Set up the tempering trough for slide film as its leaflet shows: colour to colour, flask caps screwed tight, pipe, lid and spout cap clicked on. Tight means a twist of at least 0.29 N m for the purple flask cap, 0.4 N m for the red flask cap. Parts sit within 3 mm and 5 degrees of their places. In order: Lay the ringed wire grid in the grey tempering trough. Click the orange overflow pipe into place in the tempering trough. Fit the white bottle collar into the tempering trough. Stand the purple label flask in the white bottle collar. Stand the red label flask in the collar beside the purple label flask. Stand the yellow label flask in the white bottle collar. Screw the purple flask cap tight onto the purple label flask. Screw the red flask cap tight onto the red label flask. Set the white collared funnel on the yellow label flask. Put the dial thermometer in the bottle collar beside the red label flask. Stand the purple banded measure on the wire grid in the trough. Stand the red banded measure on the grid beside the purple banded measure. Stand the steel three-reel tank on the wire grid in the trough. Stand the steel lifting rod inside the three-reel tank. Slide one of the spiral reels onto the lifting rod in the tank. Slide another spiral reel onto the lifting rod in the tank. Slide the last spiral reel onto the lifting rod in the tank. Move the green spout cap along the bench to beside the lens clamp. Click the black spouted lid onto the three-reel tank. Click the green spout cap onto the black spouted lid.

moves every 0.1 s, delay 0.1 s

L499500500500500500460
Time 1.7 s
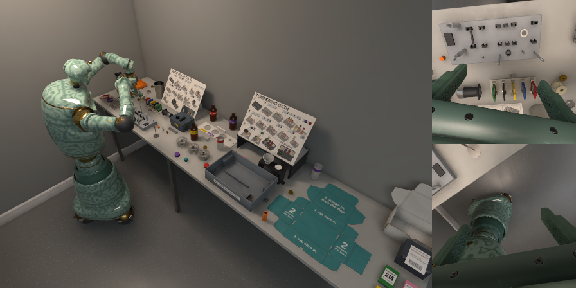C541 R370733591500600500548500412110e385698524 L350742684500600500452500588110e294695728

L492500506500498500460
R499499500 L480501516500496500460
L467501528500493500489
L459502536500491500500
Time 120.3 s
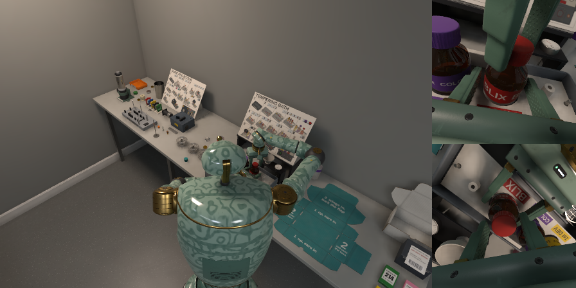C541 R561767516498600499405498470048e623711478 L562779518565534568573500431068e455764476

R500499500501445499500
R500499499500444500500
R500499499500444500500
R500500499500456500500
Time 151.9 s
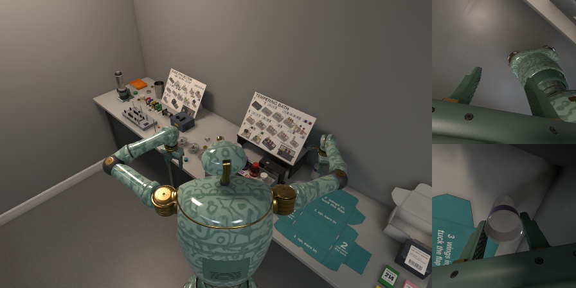C541 R658780522501600500520500598048e644722451 L449744493501600500592499462068e388708459

R499491500
R500476500
R500459499
R498446498
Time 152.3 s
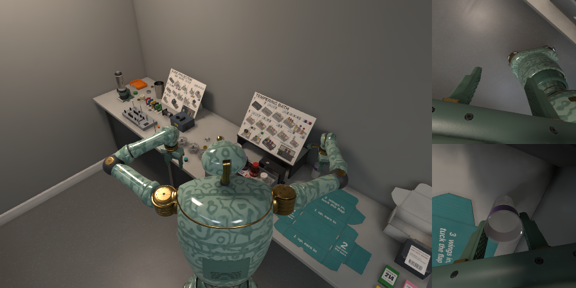C541 R658776522501600500520500598048e644721451 L449744493501600500592499462068e388708459

R492442494
R482445489
R470455482
R458469476499498500500
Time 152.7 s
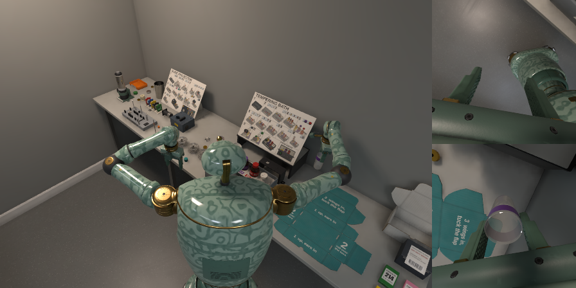C541 R655754520501600500520499598048e645713450 L449744493501600500592499462068e388708459

R451484471
R448495470499498501500
R446502469
R445504470499498501500
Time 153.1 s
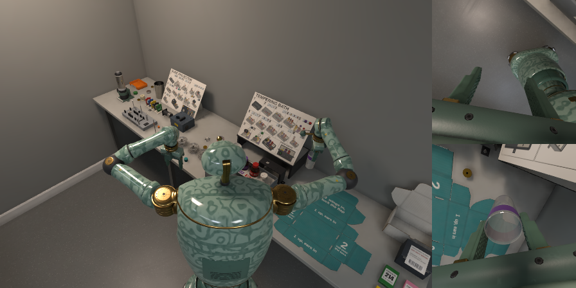C541 R636745510502600501518499598048e648712442 L449744493501600500592499462068e388708459

R444504472499498501500
R442504475499498501500
R440504479499498501500
R440503484e492500524
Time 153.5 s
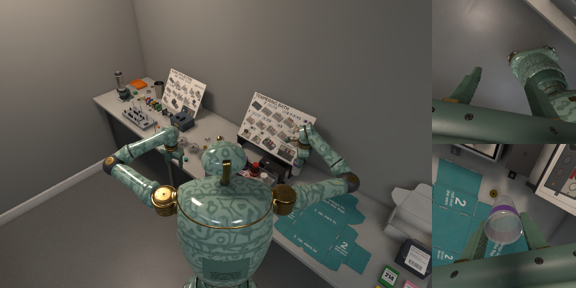C541 R613747498502600500515499599048e648713440 L449744492501600500592499462068e388708459

R439504488499498501500e487499533
R438504492
R437504497499498501500
R437504501500498501500
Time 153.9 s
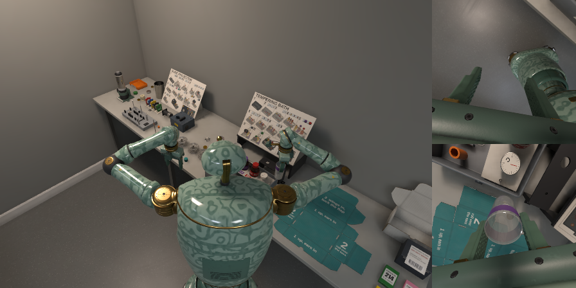C541 R588748493502600500513500599048e643713453 L449744493501600500592499462068e388708459

R438504506500498501500
R437504509500498501500
R438503511
R438503512500498501500
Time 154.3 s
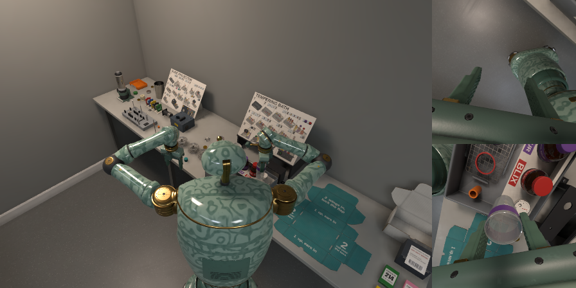C541 R563749496502600500510500599048e628715474 L449744493501600500592499462068e388708459

R439508512500498501500
R442516512500498501500
R453526510
R468533506500499501500
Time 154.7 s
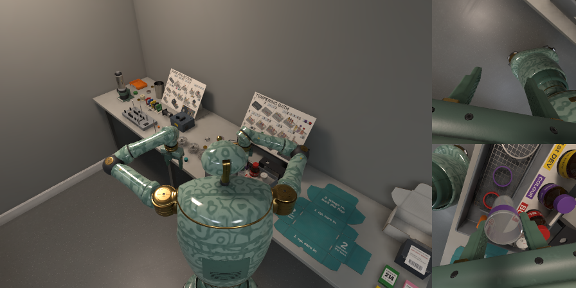C541 R538753501502600500508500600048e606716489 L449744493501600500592499462068e388708459

R482534503
R492528501
R497518499
R499508499
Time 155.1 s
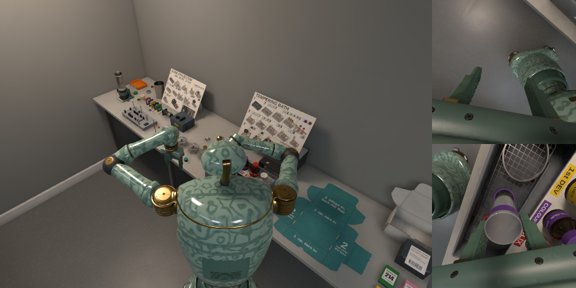C541 R529766503501600500507500600048e598725491 L449744493501600500592499462068e388708459

hold
hold
hold
R500507501
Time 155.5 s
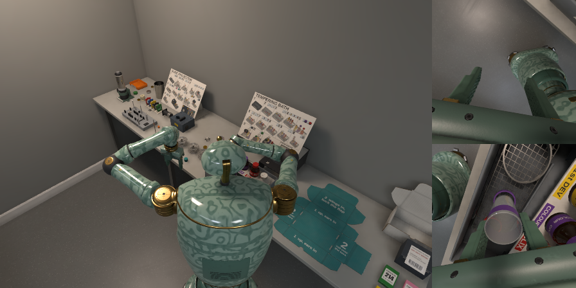C541 R529768503501600500507500600048e598726491 L449744493501600500592499462068e388708458

R500513502
R500514501
R500511500
R500510500
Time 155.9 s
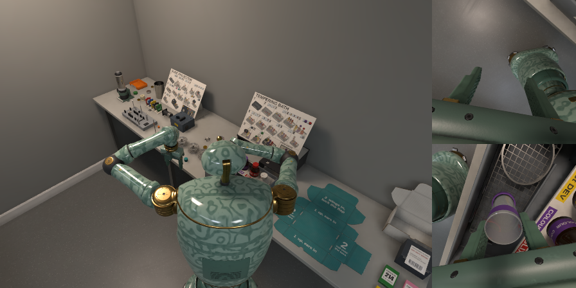C541 R529773503501600499507500600048e598729490 L449744493501600500592499462068e388708458

R500509500
R500505499
R500501499
hold
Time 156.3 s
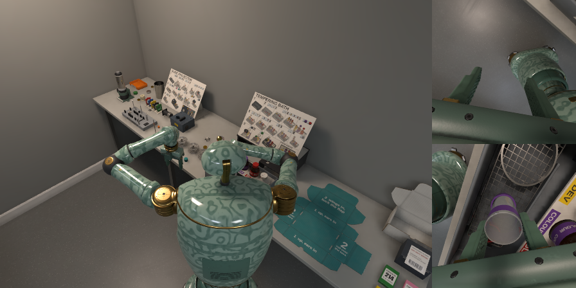C541 R529775503501600500507500600048e598731490 L449744493501600500592499462068e388708458

hold
R500500499
R500499499
hold
R501499499
hold
R500500499
hold
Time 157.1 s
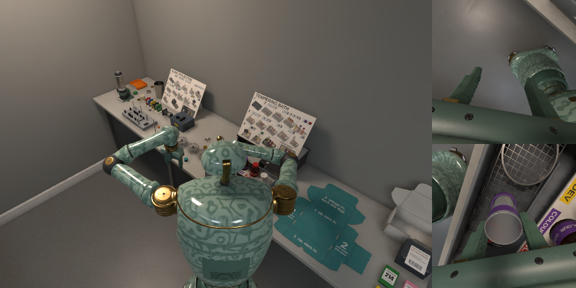C541 R529775503501600500507500600048e599731490 L449744493501600500592499462068e388708459

hold
R500500499500499500515 L500500500500500500540
hold
hold
R500499500 L500499499
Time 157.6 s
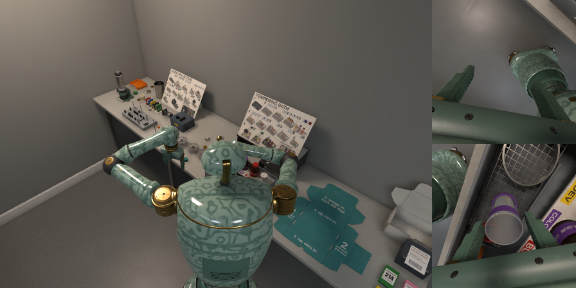C541 R529775503501600500506500600063e599731490 L449744493501600500592499462104e388708459

R501497500 L498499500
R502485499 L485501506500498500500
R506472498500501500500 L469503513500496500500
R522467495500505500500 L455504519500494500500
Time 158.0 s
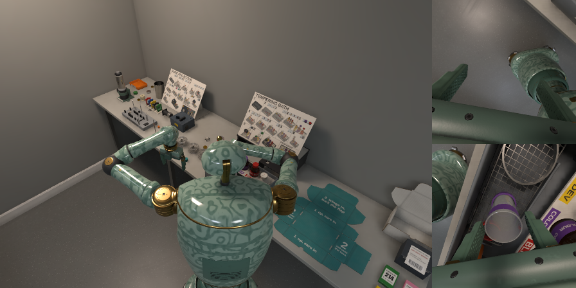C541 R529773503501600500506500600063e599729490 L447744494501600500593499462108e387708457

R540469492500508500500 L448504523500494500500
R552471490500509500500 L446504524500493501500
R554472489500509500500 L445504524501493501500
R553472489500509500500 L444505525501493501500
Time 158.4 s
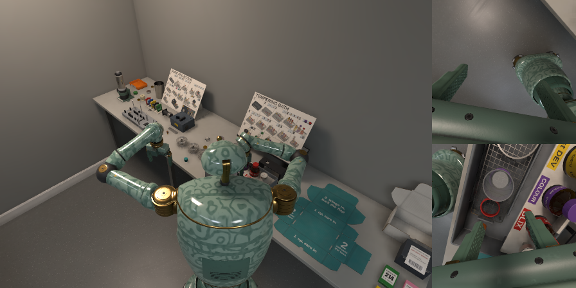C541 R543760501500600500515500599063e612722485 L426746503502600499596498471108e382712449

R551473489499509500500 L444505525501493501500
R548476490499509499500 L444505525500493501500
R541479492499508499500 L445504525501493500500
R531484494499505499500 L445505525501493501500
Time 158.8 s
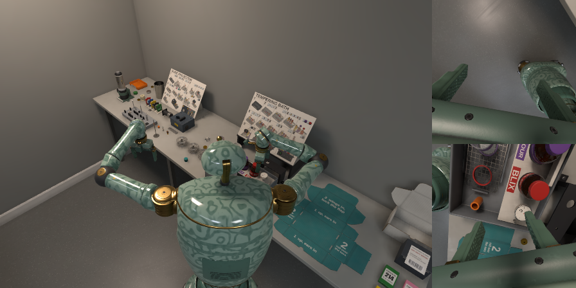C541 R564749496500600500528500596063e629716472 L403748513502600499598498481108e381714447

R522488495500504500500 L444505525501493501500
R512494497 L449504523501494501500
L456503521501494501500
L466503516501495501500
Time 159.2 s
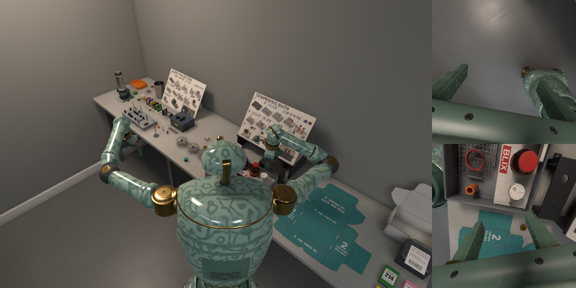C541 R574744494500600500534500594063e636713465 L380750523502600500600498490108e384715454

L476502512501497501500
L487500507
hold
L500499501500500501500
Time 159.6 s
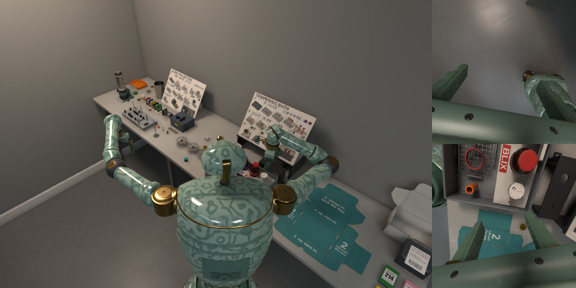C541 R574744495500600500534500594063e636712465 L369752528502600500600498495108e389715461

L501499500
hold
hold
B501502499
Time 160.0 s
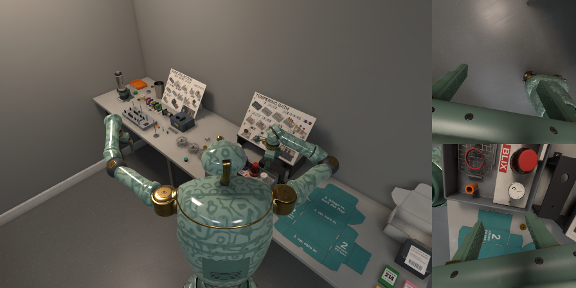C541 R574744495500600500534500594063e636712465 L369752528501600500600499495108e389715461

B503505497
B506509494
B508513491
B510517488
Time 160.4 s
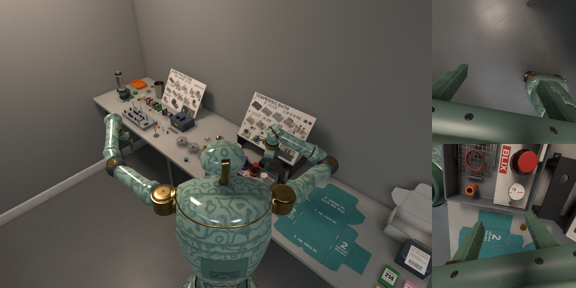C541 R573744495500600500534500594063e634713465 L369751530501600500600499494108e387715463

B512520486
B514524484
B516527482
B518530480
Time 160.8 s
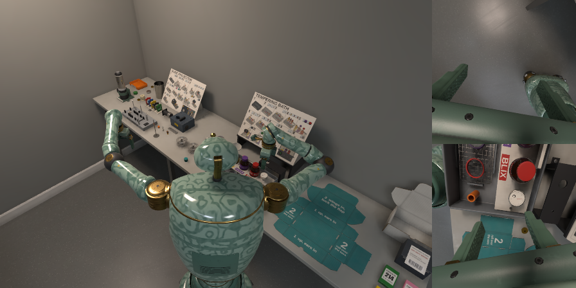C541 R569744497500600500538500592063e629713465 L366751540501600500600499491108e382715473

B520532479
B522535477
B523537475
B525539473
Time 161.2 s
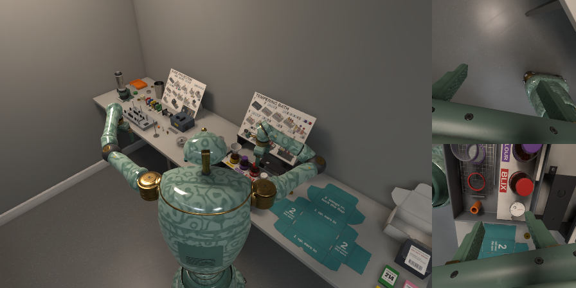C541 R562744502500600500544500590063e620713466 L362751557501600500599499485108e374715489

B526541472
B527543471
B527544470
B527544470
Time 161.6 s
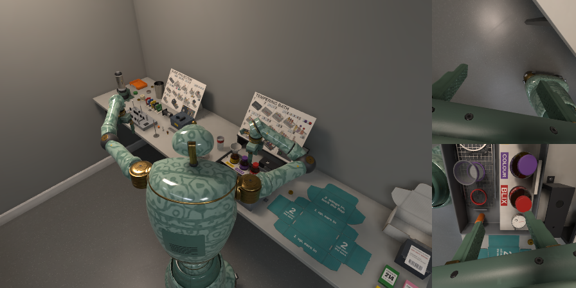C541 R553744508500600500551500586063e608713468 L359751580501600500597499476108e365715511

B528544470
B528545470
B528545470
B528544470
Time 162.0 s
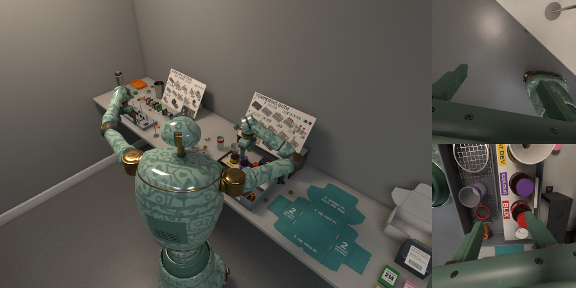C541 R545744516500600500558500581063e595712471 L357751604501600500595499468108e357715535

B527543471
B526542471
B525541472
B524539474
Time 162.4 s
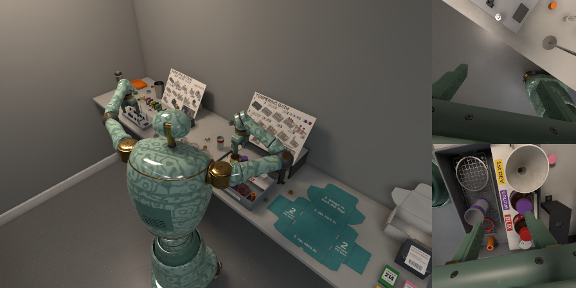C541 R537744524500600500565500576063e584713475 L357752628501600499592499460108e352715559

B523537476
B521534477
B520532478
B518528480
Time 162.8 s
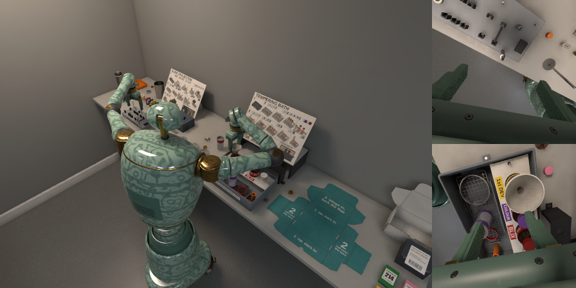C541 R531744532500600500570500571063e574713479 L359752649501600499589499453108e349715580

B516525483
B514523485
B511520487
B509516489
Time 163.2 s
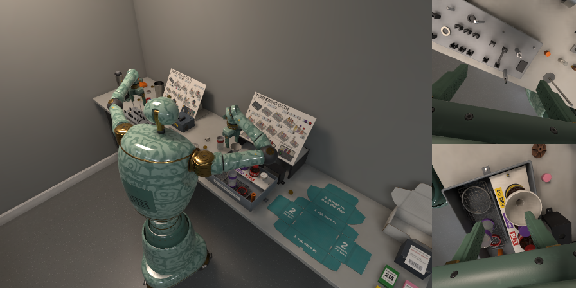C541 R527744538500600500574500567063e567713482 L362752663501600499586499449108e347715595

B507511492
B505508495
hold
B501503498
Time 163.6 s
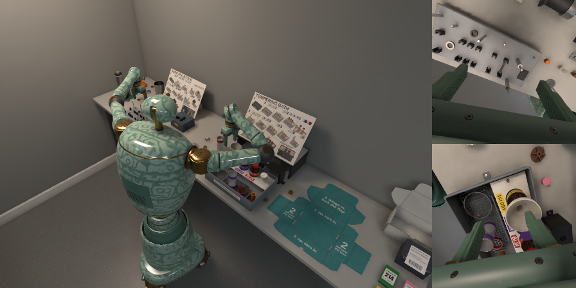C541 R525744540500600500576500565063e564712484 L363752670501600499585499447108e347715602

B500506496
B501513492
B501520488
B501527484
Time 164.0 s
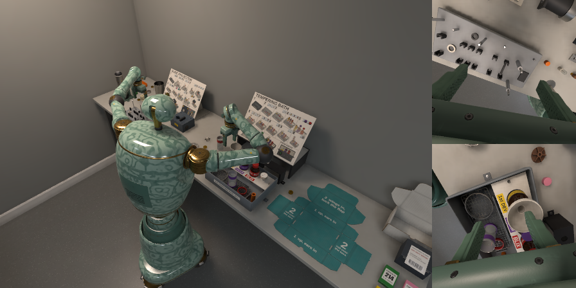C541 R524744540500600500576500564063e562713484 L363751672501600499584499446108e346715605

B501533481
B502539477
B502544474
B502549471
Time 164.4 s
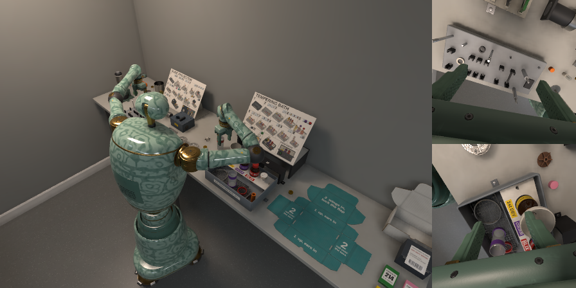C541 R515744542500600500580500560063e550713483 L362751682501600499581499441108e342715615

B503553469
B504556467
B504559465
B503562463
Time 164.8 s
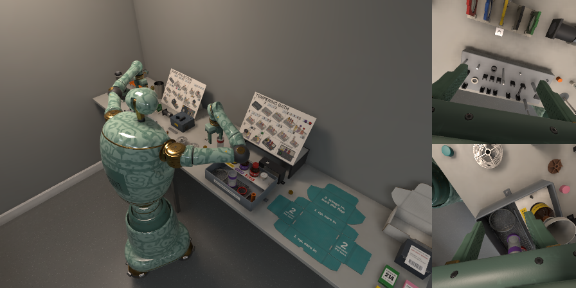C541 R502744545500600500585500553063e532713484 L362751698501600499575499434108e336715634

B503564462
B504564462
B504563463
B504563462
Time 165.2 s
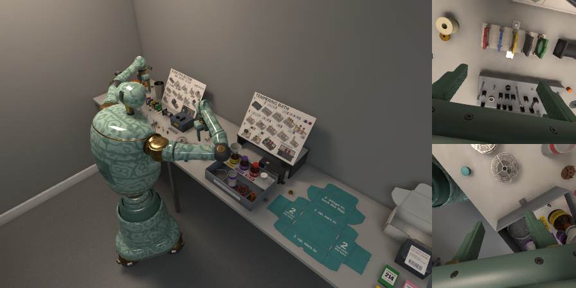C541 R486744550500600500590500543063e509713486 L363752718501600499568499427108e330715657

B504562463
B504560465
B503557467
B503553468
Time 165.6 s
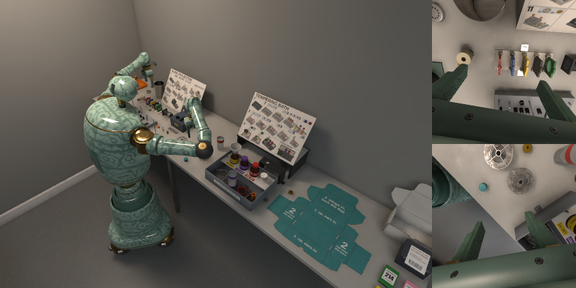C541 R471744558500600500594500533063e487713491 L367752737501600499559499420108e328715680

B503549471
B502544474
B501540477
B501534480
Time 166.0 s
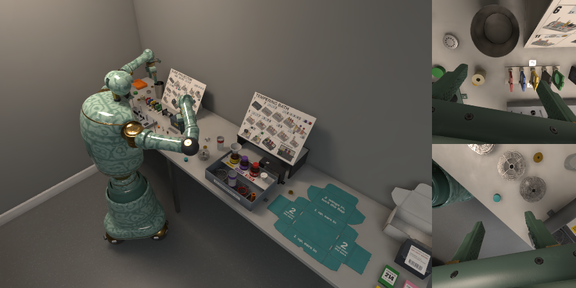C541 R460744565500600500597500525063e470713497 L372752753501600499552499415108e328715699

B501528483
B501521487
B501515491
B501508495
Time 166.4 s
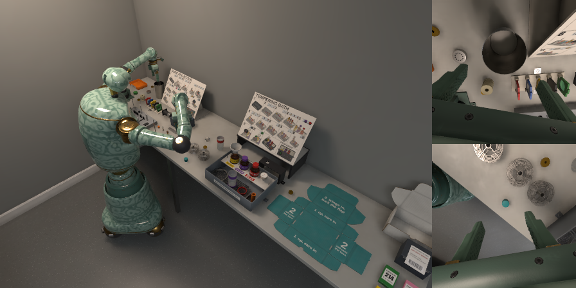C541 R453744569500600500598500520063e460713501 L375752761501600499548499412108e328715710

hold
hold
hold
hold
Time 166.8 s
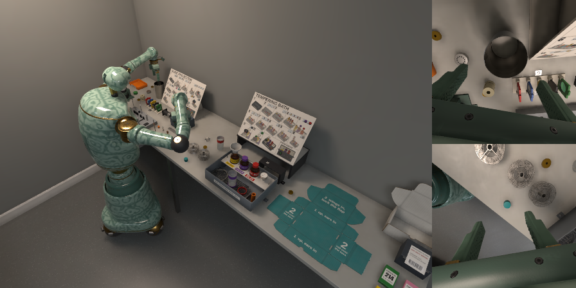C541 R452744569500600500598500519063e458712502 L376752762501600499547499412108e329715711

hold
L503511501
L506522503501500500500
L508529504
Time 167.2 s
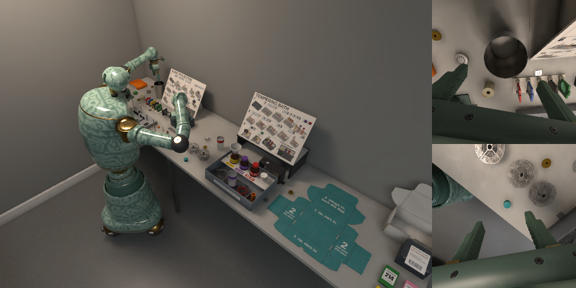C541 R452744569500600500598500519063e458712502 L376753763501600499547499412108e329716711

L507528503
L504526501
L501524500
L499520500
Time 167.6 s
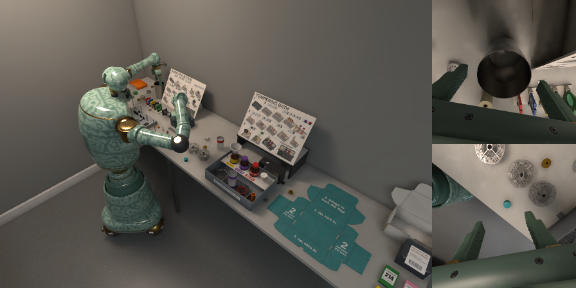C541 R452744569500600500598500519063e458713501 L379765764500600500547499412108e331721711

L499516500
L500508499
L500502499
hold
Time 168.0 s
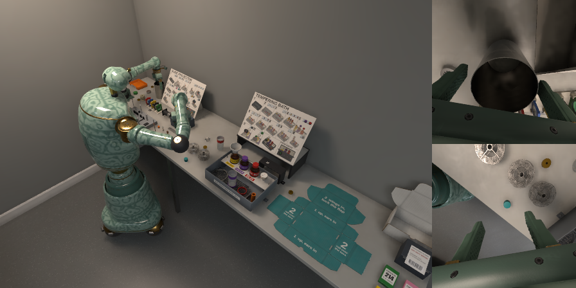C541 R452744570500600500598500519063e458713501 L379772764500600500547499412108e331724711

hold
R500500500500500500506 L500499500500500500473
hold
hold
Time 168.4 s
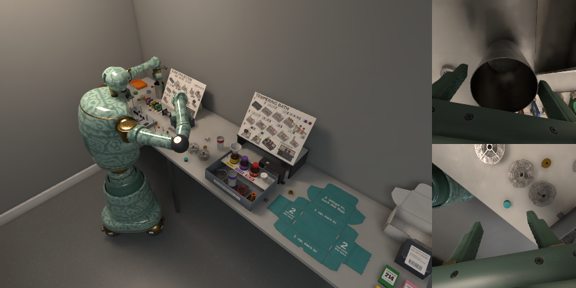C541 R452744570500600500598500519069e458713501 L379772764501600500547500412093e331724711

R499499499
hold
L499500500501500500493
R501502507 L499491500
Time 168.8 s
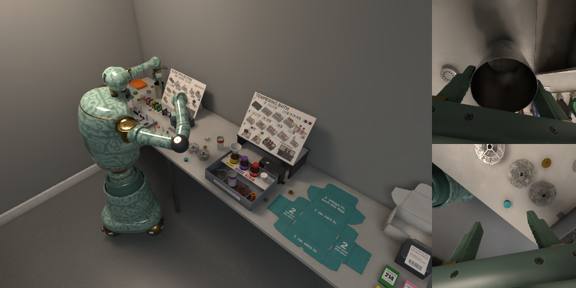C541 R452744569500600500598500519069e458712501 L379772764501600500547500412086e331724711

R504506520500499500500 L499476500
R507511533500497500500 L496460495500501500500
R509515543500497500500 L490449488500502500500
R509517549500497499500 L481451478500506500500
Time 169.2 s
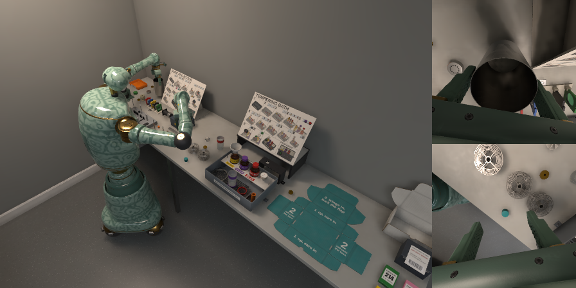C541 R455748579499600499598501522069e461714509 L378761763500600500546500411086e330721711

R510517551500497499500 L471461467500512500500
R510517552501496499500 L466472457499515500500
R510517551501496500500 L466479451499515500500
R511517550501497499500 L472482447499515500500
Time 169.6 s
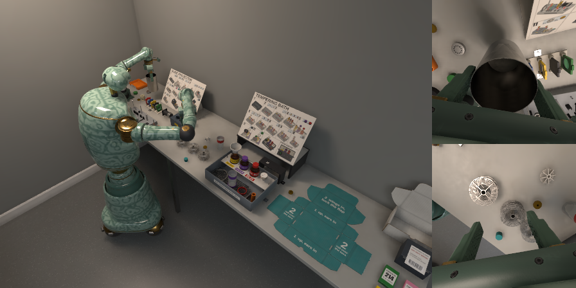C541 R459755601500600499596501526069e464716529 L367746748500600501531501405086e312716711

R511517551501497499500 L478483443499516500500
R510516548501497499500 L485483441498516500500
R509514542501497499500 L490483440498517500500
R507510530501498499500 L494486449499515501500
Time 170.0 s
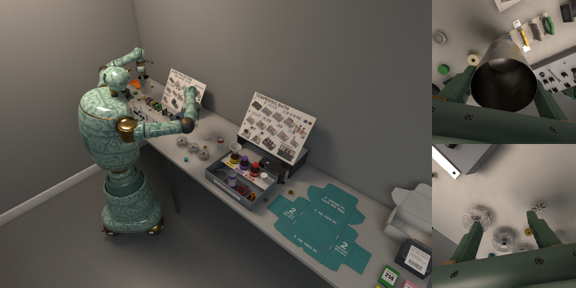C541 R463762621500600499595501530069e462718548 L359739725501600501509501400086e296713707

R504506518 L497491465500510501500
R502502510501499500500 L499494478499506500500
R501502507e498500503 L500495483499505500500e497493498
R501501506e498501506 L500494483500504500500e496489498
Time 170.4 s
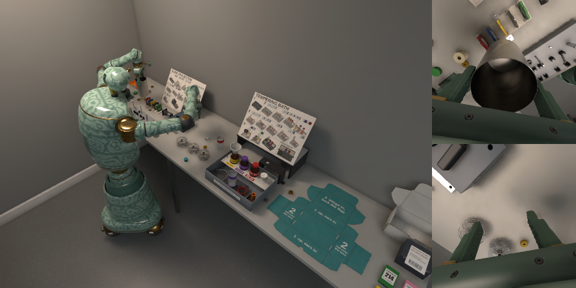C541 R465765628500600499595501532069e459719557 L358736712500600500495500400086e293712706

R501501505e498502503 L500493482500504500500e496488497
Re499500504 L500493481500504500500e496488496
R500500501 L500494482500505500500e497489497
L499495488e497493498
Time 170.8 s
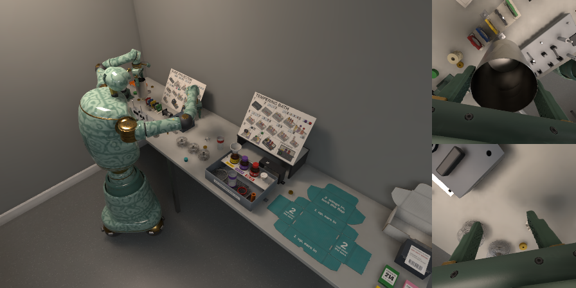C541 R465765630500600499595500532069e459719559 L358734705500600500489500401086e292707705

Le498497499
hold
hold
hold
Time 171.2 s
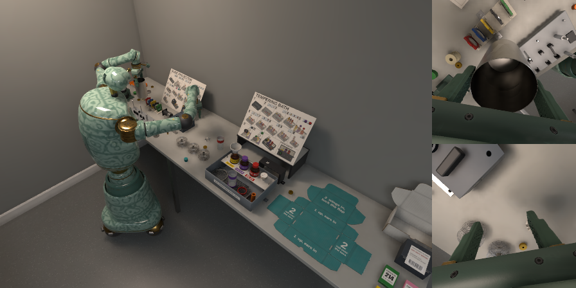C541 R465765630500600499595500532069e459719559 L358734703500600500487500401086e291705705

B502494500
B505483499
B509470499
R502500497500500500500 B513459498
